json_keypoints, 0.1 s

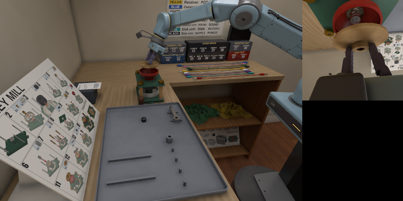R 802 -131 194, 43 22 -87, -46 89 -1, 31. Camera 710 713 451, 8 -86 -50, -100 -9 0
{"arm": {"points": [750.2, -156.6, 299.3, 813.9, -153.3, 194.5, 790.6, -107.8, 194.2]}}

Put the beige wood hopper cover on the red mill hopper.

{"arm": {"points": [750.1, -156.7, 286.8, 813.2, -152.1, 182.0, 791.2, -109.1, 181.8]}}
